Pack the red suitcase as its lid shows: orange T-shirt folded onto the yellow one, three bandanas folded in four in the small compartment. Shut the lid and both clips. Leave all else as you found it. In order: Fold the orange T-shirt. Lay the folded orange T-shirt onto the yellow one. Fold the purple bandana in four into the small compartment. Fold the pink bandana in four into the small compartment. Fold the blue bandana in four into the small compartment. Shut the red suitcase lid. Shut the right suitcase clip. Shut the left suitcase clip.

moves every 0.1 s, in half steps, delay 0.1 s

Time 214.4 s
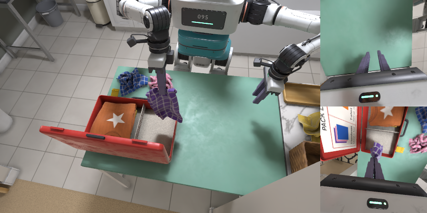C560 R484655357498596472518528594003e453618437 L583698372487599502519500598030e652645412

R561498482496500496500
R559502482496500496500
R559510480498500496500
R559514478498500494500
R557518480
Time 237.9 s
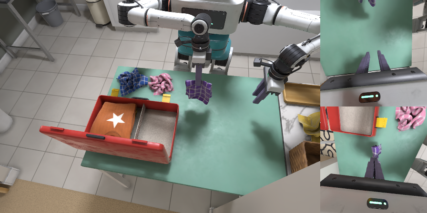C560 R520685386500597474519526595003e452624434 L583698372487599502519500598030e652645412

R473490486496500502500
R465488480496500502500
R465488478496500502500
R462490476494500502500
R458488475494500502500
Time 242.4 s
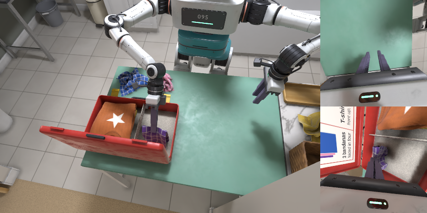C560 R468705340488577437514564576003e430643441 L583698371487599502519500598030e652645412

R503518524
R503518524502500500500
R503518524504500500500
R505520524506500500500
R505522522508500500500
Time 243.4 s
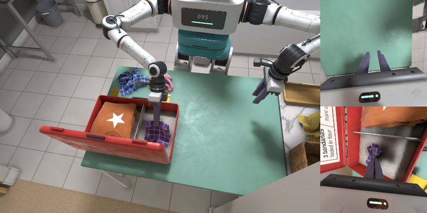C560 R471716353490583445515556581003e426646443 L583698372487599502519500598030e652645412

R503522520508500498500
R503522518508500500500
R503520516508500500500
R505520516510500497500
R503520516508500498500
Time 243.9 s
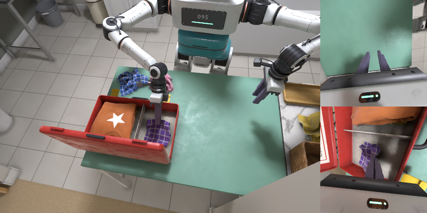C560 R472722358491587451516550585003e426648443 L583698372487599502519500598030e652645412

R503518514508500498500
R503518514508500500500
R503514510506500500500
R500508506
hold
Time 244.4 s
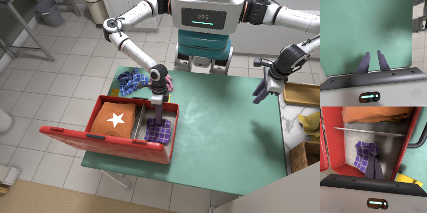C560 R472726361492590457516544588003e427649443 L583698372487599502519500598030e652645412

hold
hold
R500502500500500500511
R500504500500500500519
hold
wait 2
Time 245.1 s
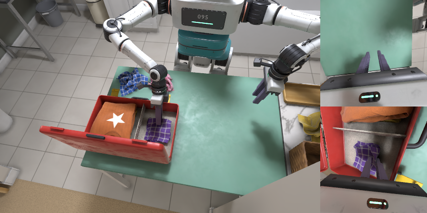C560 R472727361492590457516544588022e426650443 L583698372487599502519500598030e652645412

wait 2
R500498502
R502486508
R503472514
R503464516
R503464512504500500500
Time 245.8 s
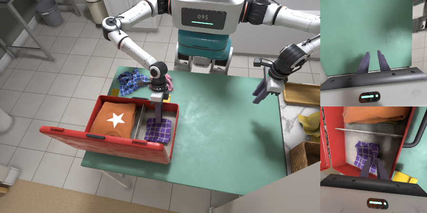C560 R473723363492590457516544588022e426648444 L583698372487599502519500598030e652645412

R500466506510502499500
R500466502514502497500
R500466498516500497500e515474491
R500468498518500497500e519478487
R500472496518500497500
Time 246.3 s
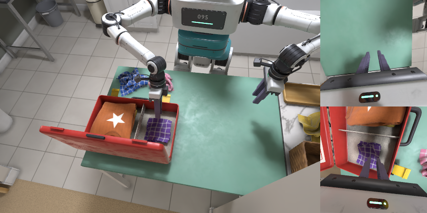C560 R473714364494594467518534592022e427643443 L583698372487599502519500598030e652645412

R502476496516500497500
R500480496514500497500
R500484496512500497500
hold
hold
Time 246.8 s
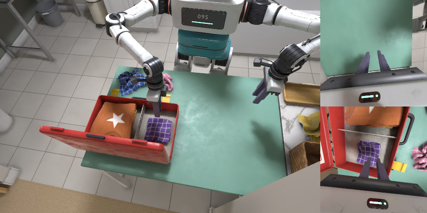C560 R473708363496598480518521596022e433640439 L583698372487599502519500598030e652645412

hold
R499486514504500500506
R498472530506500500500
R497468542508500500500
R497476548510500497500
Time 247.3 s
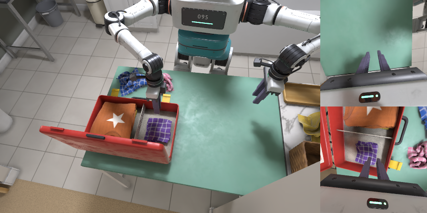C560 R473704368496598483518518597022e432639440 L583698372487599502519500598030e652645412

R497488554510500497500
R496498560508500500500
R492502567508500500500
R490502571510500497500
R493504573510500497500
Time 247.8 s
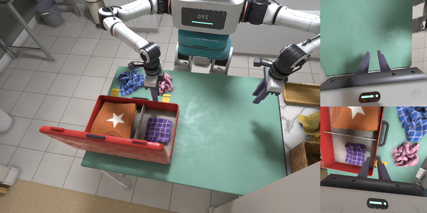C560 R471702384498599490519510598028e425637447 L583698372487599502519500598030e652645412

R495506572510500499500e472498536
R496510570510500499500e476496534
R498514568510500497500
R500526564510500497500
R500536558510500497500
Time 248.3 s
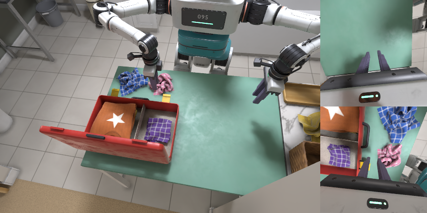C560 R470705403500600498519502598028e417637457 L583698372487599502519500598030e652645412

R500542540510500499500
R499544522508500500500
R501548510
R500546506502500498500
R500530504
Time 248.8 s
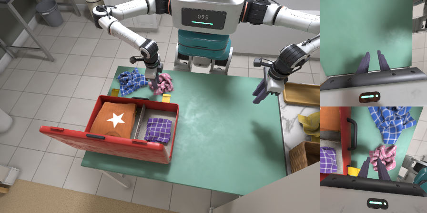C560 R470717411500600504519496598028e415642459 L583698371487599502519500598030e652645412

R498510500502500500500
hold
hold
R496510494500500500472
R489522491502502500500
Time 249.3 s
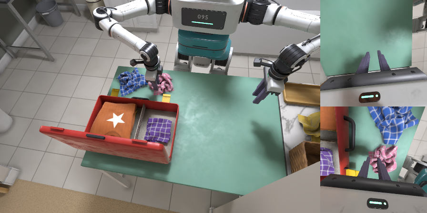C560 R469719411501600505519495598028e414644459 L583698372487599502519500598030e652645412

R487528491
R490528495
R494526496
R498522498
R500518500
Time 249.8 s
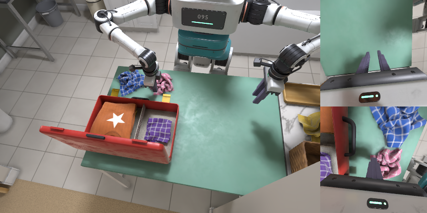C560 R467727409501600507519493598000e414648458 L583698372487599502519500598030e652645412

R500516500e502498498
R500516500
R500514500
R500512500
R500510500
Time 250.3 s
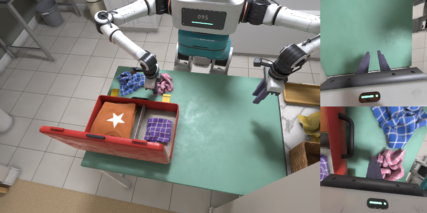C560 R467731409501600506519494598000e415649457 L583698372487599502519500598030e652645412

R502508500
R500504500500500500512
R500502500
hold
hold
hold
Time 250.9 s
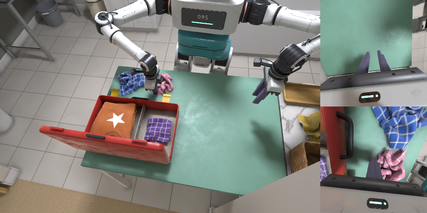C560 R467732409501600506519494598000e415650457 L583698372487599502519500598030e652645412

hold
R500500502500500500505
R500500504
R500500506500500500505
R500500508
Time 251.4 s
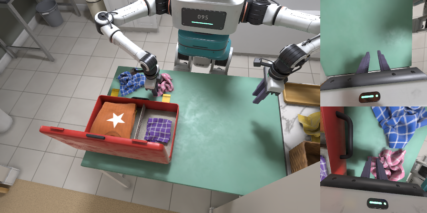C560 R467732410501600506519494598017e415649457 L583698372487599502519500598030e652645412

R500500508500500500505
R502500506
R502500506500500500504
hold
R500500504
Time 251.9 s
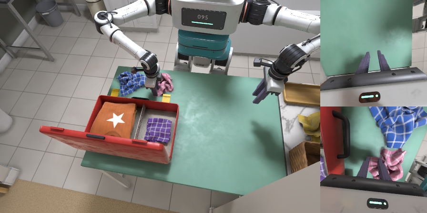C560 R468732411501600506519494598031e414649458 L583698372487599502519500598030e652645412

R500500506
R500500506
hold
hold
hold
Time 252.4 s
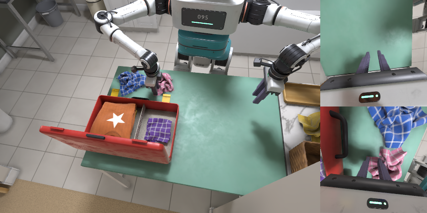C560 R468732413501600506519494598031e413649459 L583698372487599502519500598030e652645412

hold
hold
hold
hold
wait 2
R500500502498498500500
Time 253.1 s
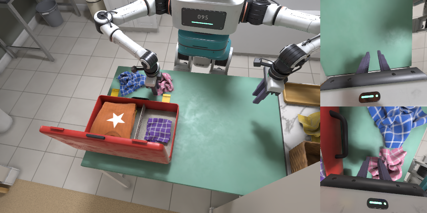C560 R468732413501600506519494598031e414649459 L583698372487599502519500598030e652645412

R502500502496498500500
R500500500494500500500
R500500498492500500500
hold
hold
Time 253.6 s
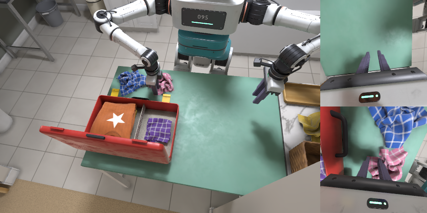C560 R468732413501600501518499598031e413649460 L583698372487599502519500598030e652645412

R500500500
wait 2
R500502500
R500504500
R500506500
R500506500
hold
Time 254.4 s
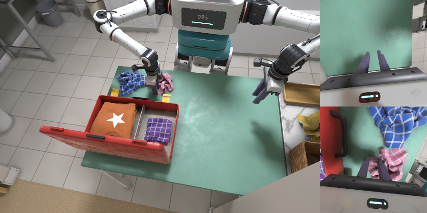C560 R468732413501600501518499598031e412650461 L583698372487599502519500598030e652645412

R500508502500500500494
hold
R500506506502500500490
R500508508
R500508508502500500496
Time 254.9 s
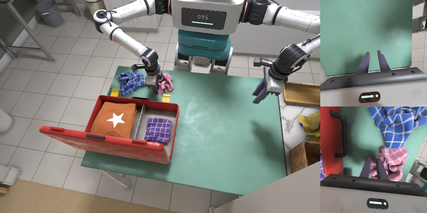C560 R468733413500600501519499598021e412650461 L583698372487599502519500598030e652645412

R501506510
R501508510502500500495
R502508508
R502506508502500500497
R501506510
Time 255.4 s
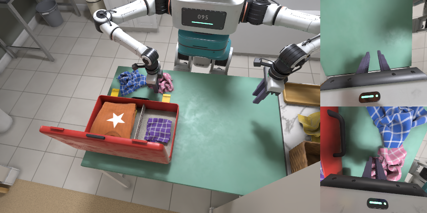C560 R468733414500600500518500598009e412650461 L583698372487599502519500598030e652645412

R501508510
hold
R500506506502500500495
hold
hold
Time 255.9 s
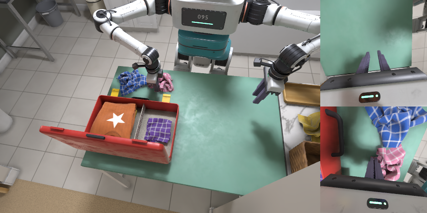C560 R468733415500600501518499598003e412650462 L583698372487599502519500598030e652645412

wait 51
R500486504502500498500
R502466506
R504452504500500498500
R506448504
R506446502500500498500
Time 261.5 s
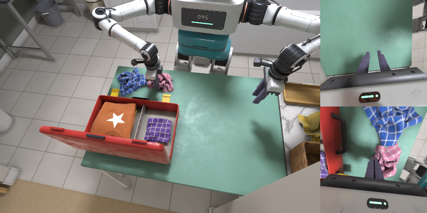C560 R469725416502600501518499598003e411648463 L583698372487599502519500598030e652645412

R508444501
R508442503500500496500
R510440505500500496500e501470510
R512438505498500496500
R516436505498500494500
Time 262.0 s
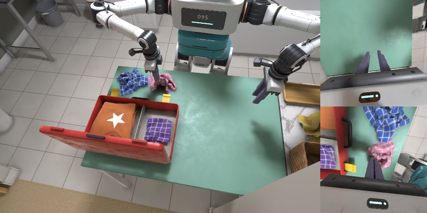C560 R471709417505600500518499598003e411641465 L582698372487599502519500598030e652645412

R518436505500500492500
R522434505500500492500
R526432506500500492500
R528432504500500492500
R530434502500500492500
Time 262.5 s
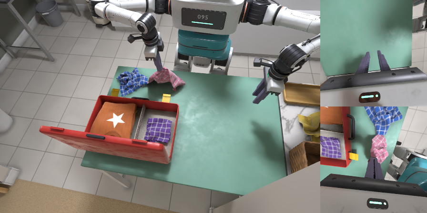C560 R477691418511599498518499598003e412635467 L583698372487599502519500598030e652645412

R532434502500500492500e514468495
R532434500498500492500
R534436496497500490500
R538438492497500490500
R544438491497500488500
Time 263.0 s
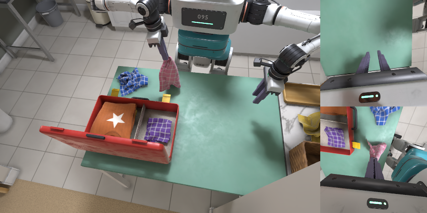C560 R486673418519598497518500598003e416627465 L583698372487599502519500598030e652645412

R548438491495500488500
R551438489495500488500
R553442489497500488500e527470484
R555446489495500488500
R557454488495502488500
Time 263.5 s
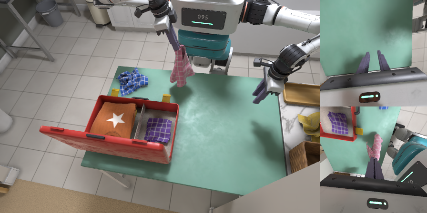C560 R500656416530595494518501598003e422620461 L583698371487599502519500598030e652645412

R557462488495502488500
R557470488495500488500
R557476486495500488500
R557482486497500488500
R559484486497500488500
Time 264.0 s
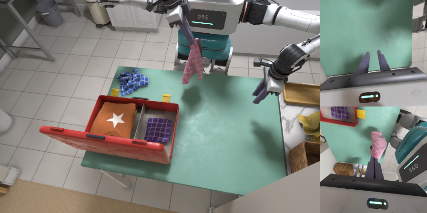C560 R516647412539591490519503598003e430615456 L583698372487599502519500598030e652645412

R559486484495500488500e523490485
R557486482495500488500e523490485
R557488484495500488500e523494483
R557490484495500488500e525498480
R555494485497500490500e525498482
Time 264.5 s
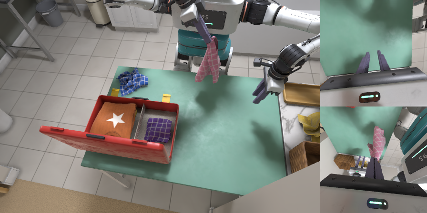C560 R532643408548587487520504598003e437613450 L583698372487599502519500598030e652645412

R553494485497500490500
R551496483495500490500
R545498485495500490500
R528500492
hold
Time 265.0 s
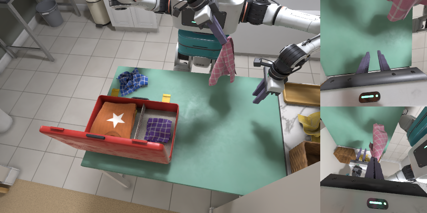C560 R545642405555582485520505598003e444613446 L583698371487599502519500598030e652645412

hold
hold
hold
hold
hold
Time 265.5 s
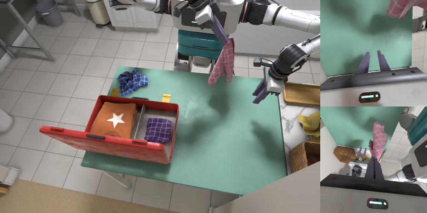C560 R545642405556582484520505598003e444613445 L583698372487599502519500598030e652645412

hold
hold
hold
hold
hold
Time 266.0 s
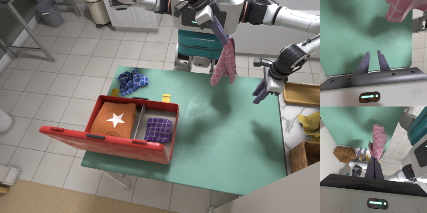C560 R545642405556582484520505598003e444613445 L583698372487599502519500598030e652645412

hold
hold
hold
hold
hold
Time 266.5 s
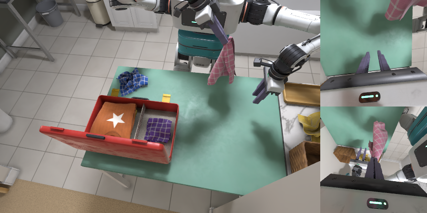C560 R545642405556582484520505598003e444613445 L583698372487599502519500598030e652645412

hold
hold
hold
hold
hold
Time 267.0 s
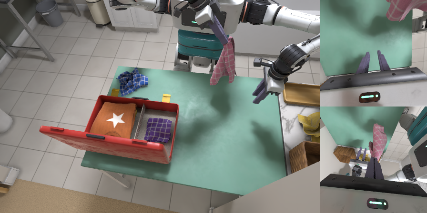C560 R545642405556582484520505598003e444613445 L583698372487599502519500598030e652645412

hold
hold
hold
hold
hold
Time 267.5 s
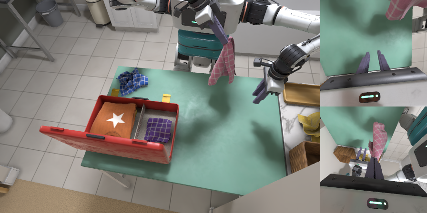C560 R545642405556582484520505598003e444613445 L583698372487599502519500598030e652645412

hold
hold
hold
hold
hold
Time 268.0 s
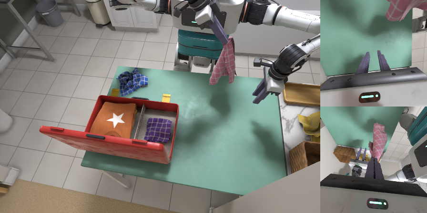C560 R545642405556582484520505598003e444613445 L583698372487599502519500598030e652645412

hold
hold
hold
hold
hold
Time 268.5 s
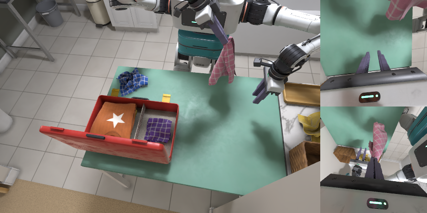C560 R545642405556582484520505598003e444613445 L583698372487599502519500598030e652645412

hold
hold
hold
hold
Le500508498
Le498520494
